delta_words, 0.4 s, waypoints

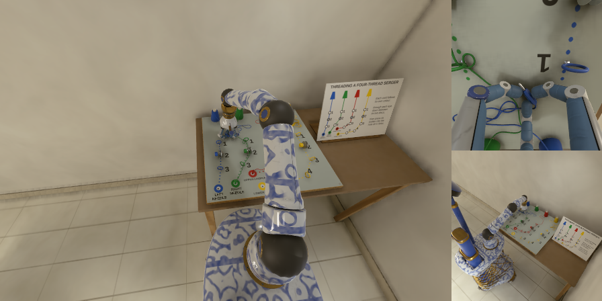R 13 671 639, -1 100 0, -93 -1 38, 18, tips 0 -17 133, 15 9 133, -15 9 133. Base. Head -6 51. Camera 1456, 0 78 62, 100 0 0

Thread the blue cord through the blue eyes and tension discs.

R left 1 down 2 near 2 tipaway 0 close 1i500500500m500500500 B500500500 E501500
